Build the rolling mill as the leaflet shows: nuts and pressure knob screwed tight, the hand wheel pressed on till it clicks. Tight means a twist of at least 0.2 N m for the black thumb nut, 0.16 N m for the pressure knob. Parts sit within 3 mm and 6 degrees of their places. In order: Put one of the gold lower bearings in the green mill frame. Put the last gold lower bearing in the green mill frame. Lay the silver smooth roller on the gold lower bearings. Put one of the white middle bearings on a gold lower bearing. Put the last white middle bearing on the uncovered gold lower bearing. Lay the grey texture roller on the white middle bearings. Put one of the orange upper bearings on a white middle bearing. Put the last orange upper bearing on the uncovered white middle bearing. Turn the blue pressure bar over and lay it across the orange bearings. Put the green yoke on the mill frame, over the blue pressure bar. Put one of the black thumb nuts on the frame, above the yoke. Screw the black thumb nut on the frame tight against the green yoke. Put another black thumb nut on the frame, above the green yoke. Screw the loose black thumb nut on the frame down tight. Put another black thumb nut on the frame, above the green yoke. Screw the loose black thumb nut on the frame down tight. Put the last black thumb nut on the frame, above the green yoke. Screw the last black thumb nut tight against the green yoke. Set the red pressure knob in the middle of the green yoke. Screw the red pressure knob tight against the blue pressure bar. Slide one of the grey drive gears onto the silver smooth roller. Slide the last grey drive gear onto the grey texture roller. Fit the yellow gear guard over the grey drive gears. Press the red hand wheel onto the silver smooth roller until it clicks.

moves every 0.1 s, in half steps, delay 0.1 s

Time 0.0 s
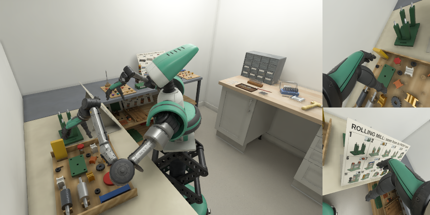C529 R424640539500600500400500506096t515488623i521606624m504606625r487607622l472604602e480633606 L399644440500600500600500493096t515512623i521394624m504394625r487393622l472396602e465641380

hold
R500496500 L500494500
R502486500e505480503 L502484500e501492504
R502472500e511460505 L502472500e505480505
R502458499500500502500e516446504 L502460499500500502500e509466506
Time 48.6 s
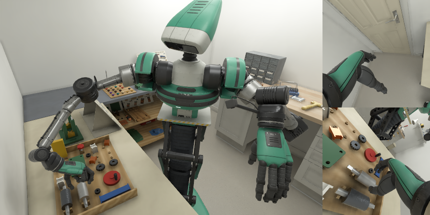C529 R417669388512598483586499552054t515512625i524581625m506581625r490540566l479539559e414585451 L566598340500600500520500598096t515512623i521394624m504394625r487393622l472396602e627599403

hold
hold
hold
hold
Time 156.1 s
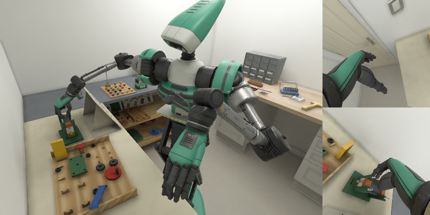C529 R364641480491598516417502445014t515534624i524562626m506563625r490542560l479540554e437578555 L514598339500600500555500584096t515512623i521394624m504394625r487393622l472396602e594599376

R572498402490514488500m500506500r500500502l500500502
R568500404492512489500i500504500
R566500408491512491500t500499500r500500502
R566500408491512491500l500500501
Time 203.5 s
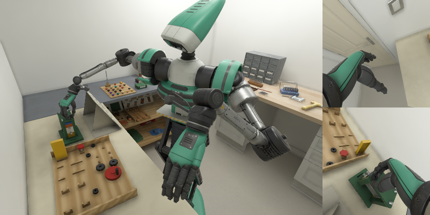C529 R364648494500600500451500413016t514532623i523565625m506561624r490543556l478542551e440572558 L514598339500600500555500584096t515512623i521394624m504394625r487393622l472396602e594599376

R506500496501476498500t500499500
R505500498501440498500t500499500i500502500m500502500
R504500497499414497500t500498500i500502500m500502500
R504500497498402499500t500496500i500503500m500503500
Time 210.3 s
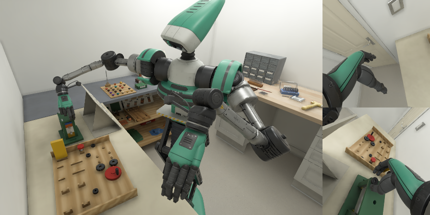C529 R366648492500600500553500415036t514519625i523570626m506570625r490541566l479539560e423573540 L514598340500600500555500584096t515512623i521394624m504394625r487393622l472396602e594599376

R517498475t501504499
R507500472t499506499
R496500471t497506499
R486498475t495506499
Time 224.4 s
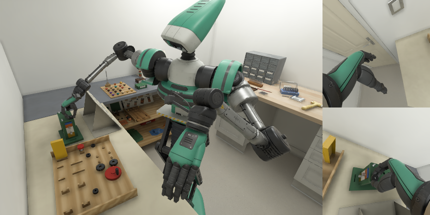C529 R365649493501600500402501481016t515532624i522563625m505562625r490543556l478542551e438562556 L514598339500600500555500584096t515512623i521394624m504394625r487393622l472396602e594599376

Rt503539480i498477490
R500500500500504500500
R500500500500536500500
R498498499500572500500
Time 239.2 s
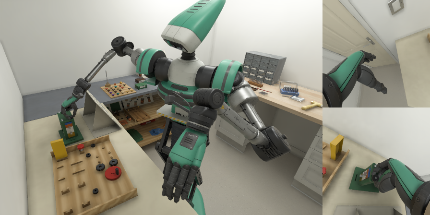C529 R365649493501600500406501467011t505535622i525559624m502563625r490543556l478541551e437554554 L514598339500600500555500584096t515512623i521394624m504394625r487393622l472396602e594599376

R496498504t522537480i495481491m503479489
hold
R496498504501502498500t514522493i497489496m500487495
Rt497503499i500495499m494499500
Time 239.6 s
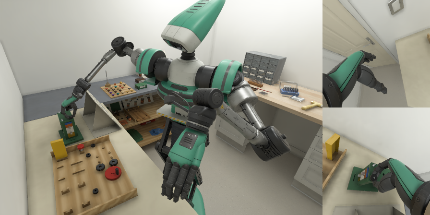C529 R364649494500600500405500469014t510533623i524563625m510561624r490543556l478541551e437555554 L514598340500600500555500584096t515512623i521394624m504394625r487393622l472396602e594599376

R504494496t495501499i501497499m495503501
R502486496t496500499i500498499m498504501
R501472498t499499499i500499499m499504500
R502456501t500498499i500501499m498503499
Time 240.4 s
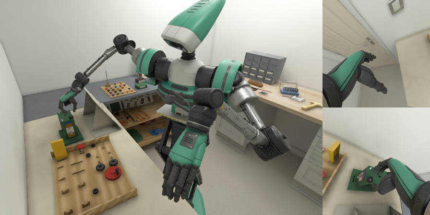C529 R365640493501600500405501469032t510524623i525569625m504572625r490542559l478540554e439551555 L514598340500600500555500584096t515512623i521394624m504394625r487393622l472396602e594599376

Ri499501500m502499500r500498504
Rt502500500l501499504
Ri500501500l500500502
Rr500500502 B500499500
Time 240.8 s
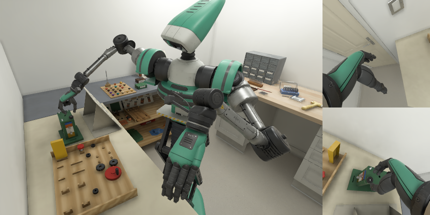C529 R364641493501600500405501469034t514522624i524571625m506572625r490539564l479539559e439551555 L514598339500600500555500584096t515512623i521394624m504394625r487393622l472396602e594599376

B498494500
Rr500501501 B494487500
Rr500501501 B491479499
B488472499
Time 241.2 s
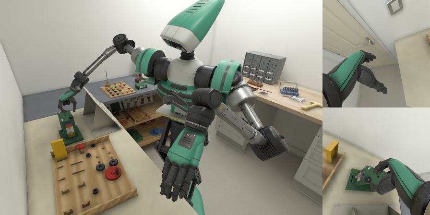C529 R363640495501600501405501469034t515522624i524571625m506572625r490540565l479539559e438551557 L513598341500600500555500584096t515512623i521394624m504394625r487393622l472396602e593599378

B486466499
B484463499
B484460498
B483460498
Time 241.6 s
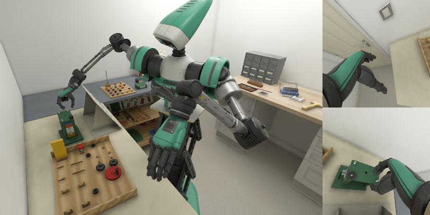C529 R353641510501600500405501469034t515522624i524571625m506572625r490540566l479539559e430551570 L502598356500600500555500584096t515512623i521394624m504394625r487393622l472396602e584599390

B483460499
B484463499
B486467499
B489473499
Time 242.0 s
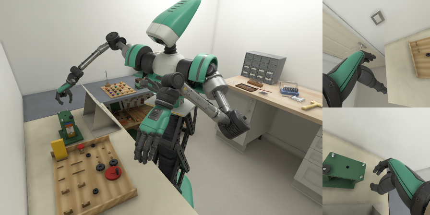C529 R344641525501600500405501470034t515522624i524571625m506572625r490540566l479539559e420551585 L492598371500600500555500583096t515512623i521394624m504394625r487393622l472396602e574599404

B491478499
B494486499
hold
hold
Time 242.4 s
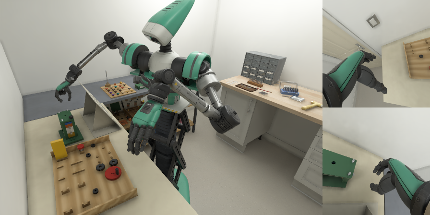C529 R339641533501600500405501470034t515522624i524571625m506572625r490540566l479539559e415551593 L486597378501600500555500583096t515512623i521394624m504394625r487393622l472396602e568599412

hold
hold
hold
hold
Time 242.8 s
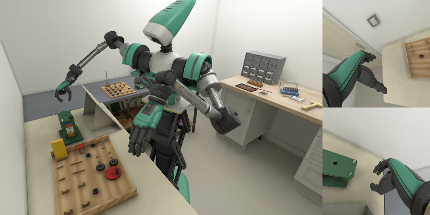C529 R339640532501600500405501470034t515522624i524571625m506572625r490540566l479539559e415551594 L487598377500600500555500583096t515512623i521394624m504394625r487393622l472396602e568599413

hold
hold
R503498499
hold
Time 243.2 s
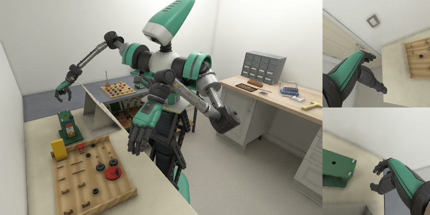C529 R339641532501600500405501470034t515522624i524571625m506572625r490540566l479539559e415551594 L487598377500600500556500583096t515512623i521394624m504394625r487393622l472396602e568599413

hold
R523500462500496500500t500499500i500501500m500501500
R548500424500494500500
R562500401500492500500
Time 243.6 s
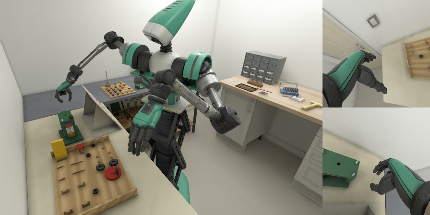C529 R343641527501600500405501468035t515522624i524572625m506572625r490540566l479539559e414551593 L487598377500600500556500583096t515512623i521394624m504394625r487393622l472396602e568599412

R562498401500492500500
R561500403500492500500
R560500405500492500500
R560500405500492500500
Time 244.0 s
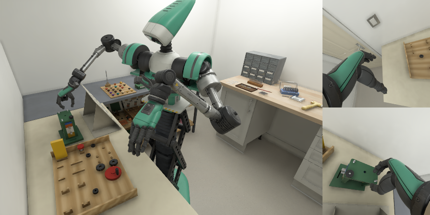C529 R355640507501600500407501463036t514522624i524572625m506573625r490540566l479539559e409556590 L487598377500600500555500583096t515512623i521394624m504394625r487393622l472396602e568599412

R560500405500492500500
R560500405500492500500
R562500406498492499500
R562500406498492499500
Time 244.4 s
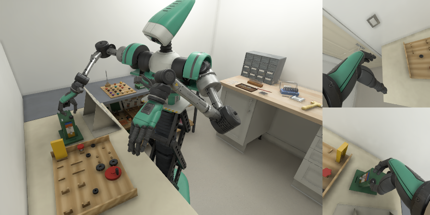C529 R368640488500600501409501458036t514522624i524572625m506573625r490540566l479539559e400565581 L487598377500600500556500583096t515512623i521394624m504394625r487393622l472396602e568599413

R560500405500492500500
R560500405500492500500
R560500405500492500500e471554413
R562500406500492500500
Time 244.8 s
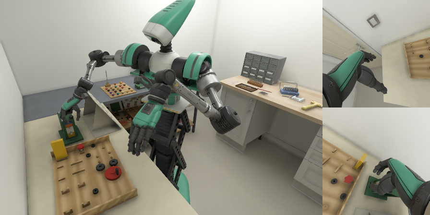C529 R381640468501600500412501453036t514522624i524572625m506573625r490540566l479539559e392577567 L487598377500600500556500583096t515512623i521394624m504394625r487393622l472396602e568599412

R560498405500492500500
R562500406500492500500
R560502405500492500500
R558510408500492500500e507532399
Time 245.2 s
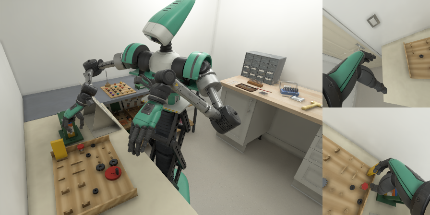C529 R394640448500600501415501448036t514522624i524572625m506573625r490540566l479539559e389588546 L487598377500600500555500583096t515512623i521394624m504394625r487393622l472396602e568598413

R557518410497492501500
R556530414497492501500
R554540417500492500500
R553552419500492500500
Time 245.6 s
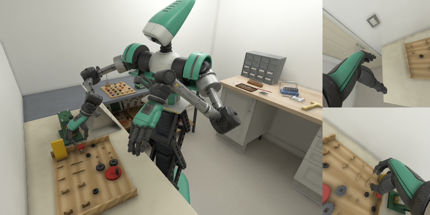C529 R405645429500600500418500443036t514522624i524572625m506573625r490540566l479539559e392595525 L487598377500600500556500583096t515512623i521394624m504394625r487393622l472396602e568599412

R552560421498492499500
R551562423497492501500e544526428
R549562422497492501500e550522429
R549562422497492501500e557522430
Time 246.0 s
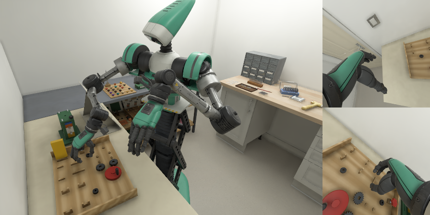C529 R416657412500600501421500438036t514522624i524572625m506573625r490540566l479539559e401601509 L487598377500600500555500583096t515512623i521394624m504394625r487393622l472396602e568599412

R549564422498494499500e565522431
R548562424498494499500
R546558429497492501500
R529538454
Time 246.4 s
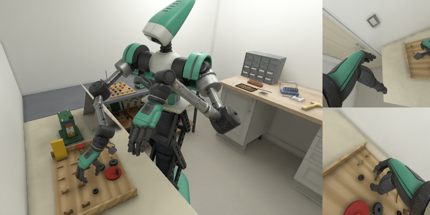C529 R427669396500600501425501434036t514522624i524572625m506573625r490540566l479539559e414605493 L487598377500600500555500583096t515512623i521394624m504394625r487393622l472396602e568599412

R511516483
hold
hold
hold
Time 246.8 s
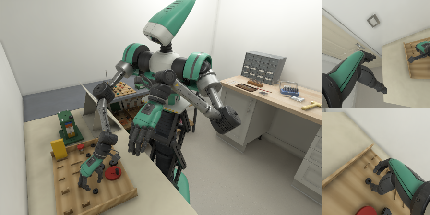C529 R430673391500600500426500433036t514522624i524572625m506573625r490540566l479539559e421607488 L487598377500600500556500583096t515512623i521394624m504394625r487393622l472396602e568599412

hold
hold
hold
R499500502
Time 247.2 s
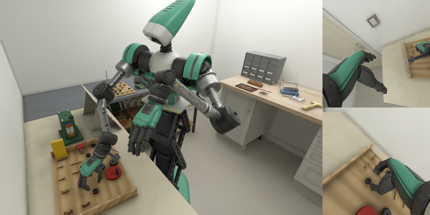C529 R430673391500600499426500433036t514522624i524572625m506573625r490540566l479539559e421607489 L487598377500600500556500583096t515512623i521394624m504394625r487393622l472396602e568599413

R498500504
hold
hold
hold
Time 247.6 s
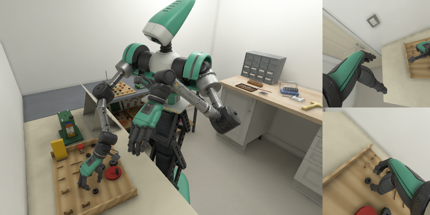C529 R429673392500600499426500433036t514522624i524572625m506573625r490540566l479539559e421607489 L487598377500600500556500583096t515512623i521394624m504394625r487393622l472396602e568599412

R501516503
R500534504
R498544504
R499544502
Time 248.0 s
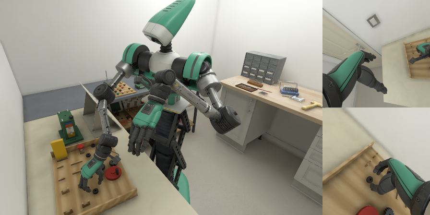C529 R429677392500600500426500433036t514522624i524572625m506573625r490540566l479539559e422608489 L487598377500600500556500583096t515512623i521394624m504394625r487393622l472396602e568599412

R500540500
R500530500500500500500
R500514500
hold
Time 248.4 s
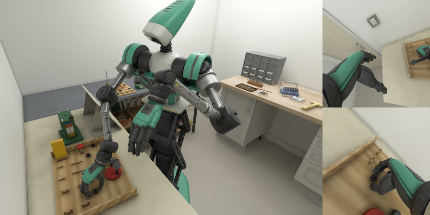C529 R429685392500600500426500433036t514521624i524572625m506572625r490540566l479539559e425611488 L487598377500600500556500583096t515512623i521394624m504394625r487393622l472396602e568599412

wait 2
Rt501504500i500495500m500495500
hold
Ri500495500m500495500
Rt500503500i500494500m500495500
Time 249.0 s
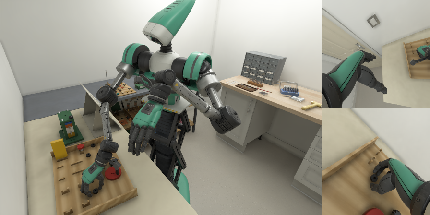C529 R429685392500600499426500433031t515524624i524570626m506569625r490540566l479539559e425611488 L487598377500600500556500583096t515512623i521394624m504394625r487393622l472396602e568599413

R502500501t500503501i500494500m500495500
R502492501t500503500i500493499m500495500
R502472501t500504500i499492499m500495500e484486501
R499446502t500502500i499494500m500495500
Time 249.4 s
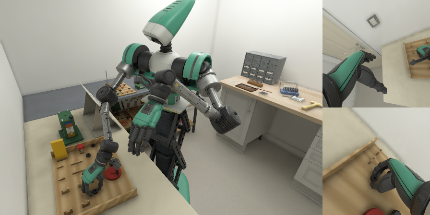C529 R429684392500600499426500433022t515527625i524565626m506563625r490540566l479539559e425611488 L487598377500600500556500583096t515512623i521394624m504394625r487393622l472396602e568599412

R500446500t500501500i499500500m500494500
R499470502t501511497i499496498m500496498r500500499l500500499
R500490500t502522493i499492497m499493496r500500497l501500497
Rt502522493i499491497
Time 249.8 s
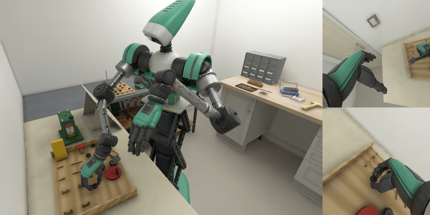C529 R429675392500600499426500433019t515527625i523563625m506559626r490540566l478539559e421608489 L487598377500600500556500583096t515512623i521394624m504394625r487393622l472396602e568599412

Rt502519494r500500497l501501497
Ri498489497m500491496r500500497l501500498
Rt502519494r500500497l500500498
R485492517500492500500t502520494r500500497l500500498
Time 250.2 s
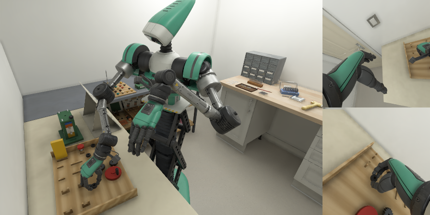C529 R429675392500600500426500433017t515529624i524563625m506560625r490540562l479540556e421607489 L487598377500600500556500583096t515512623i521394624m504394625r487393622l472396602e568599412

R459480551500476500500i498488496m500490496r500500497l500500498
R438472577500466500500t502522493m499490495l500501498
R432470585501464498500t502525491i498486495m499488494r500501498l500501498e406472601
R435470584501462498500t502527490e419464603
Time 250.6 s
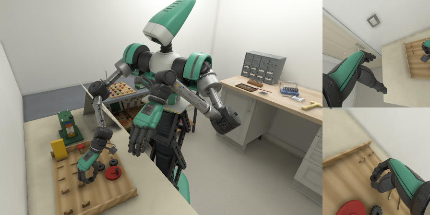C529 R422672401500600500436499423017t515529624i523563626m506560625r490540559l479540553e409606500 L487598377500600500556500583096t515512623i521394624m504394625r487393622l472396602e568599412

R435468584501462498500l500501499e430460606
R434468586501460498500i498486495r499501499l500501499e441454607
R431466587501460498500
R431466587501460498500
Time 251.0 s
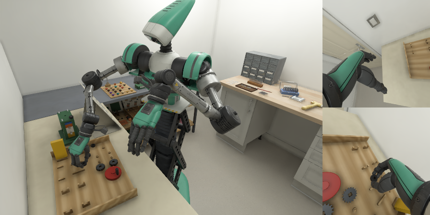C529 R408666419500600500459500409017t514529624i524562625m506560625r490541557l478541551e394598522 L487598377500600500556500583096t515512623i521394624m504394625r487393622l472396602e568599413

R431466587501462498500r500501499
R431468587500462500500
R432468585500460500500
R433468583501460498500
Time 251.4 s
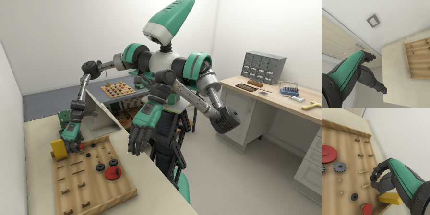C529 R394659436500600500485500401016t514529624i524562625m506560625r490542556l478542551e389588542 L487598377500600500556500583096t515512623i521394624m504394625r487393622l472396602e568599413

R432468585501462498500
R429468586501462498500
R429468586501460498500
R429468586501460498500t504526491r500501500
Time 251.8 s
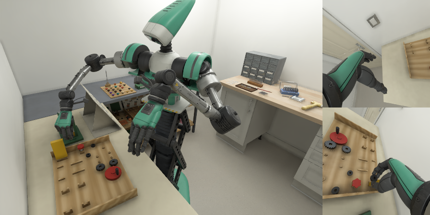C529 R380653454500600500513500401016t514529624i524562625m506560625r490542556l478542551e390581557 L487598377500600500556500583096t515512623i521394624m504394625r487393622l472396602e568599413

R431468587499460497500
R432468585499462497500
R434468581500462500500
R439474575500464500500
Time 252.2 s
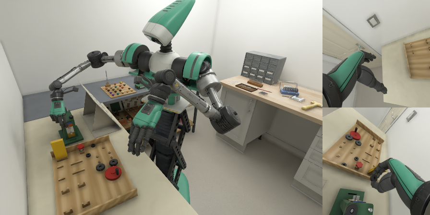C529 R365646471501600500540500408017t514529624i524562625m506559625r490543556l478542551e391577563 L487598377500600500556500583096t515512623i521394624m504394625r487393622l472396602e568599413

R444486568501468498500
R460496550503478499500
R480498523502488501500
hold
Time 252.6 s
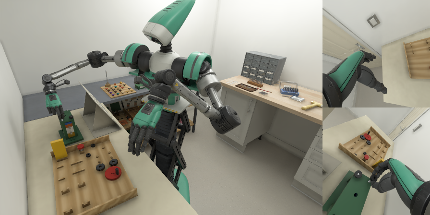C529 R354643485501600500559499419017t514529624i524562625m506559625r490543556l478542551e391577563 L487598377500600500556500583096t515512623i521394624m504394625r487393622l472396602e568599413

hold
hold
hold
R500510500501500498500
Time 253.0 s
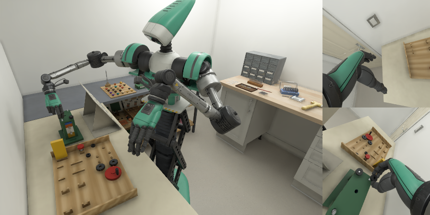C529 R353643486500600500560500420017t514529624i524562625m506559625r490543556l478542551e391578562 L487598377500600500556500583096t515512623i521394624m504394625r487393622l472396602e568599412

R501520498
R502518496
R500510496
R499504497
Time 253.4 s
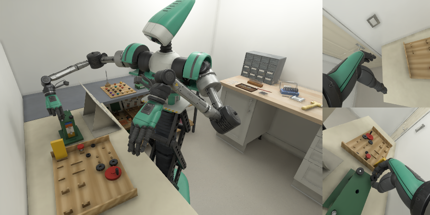C529 R353646485501600500560500420017t514529624i524562625m506559625r490543556l478542551e391579561 L487598377500600500556500583096t515512623i521394624m504394625r487393622l472396602e568599412

R501504498t505527490i497485494
R500506500
R500510500
hold
